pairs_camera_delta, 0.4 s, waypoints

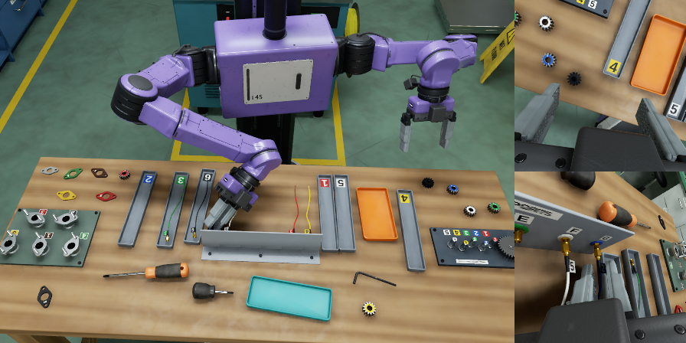R -109 130 1065, -60 80 0, -65 -49 -57, 15. L 421 -69 1076, 5 87 49, -99 9 -7, 94. Base. Camera 950, 0 -63 -78

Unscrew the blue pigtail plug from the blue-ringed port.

R: position x=+0 y=+8 z=-7 rotation rx=-1.2 ry=+21.5 rz=-16.7 | L: position x=+0 y=+0 z=+0
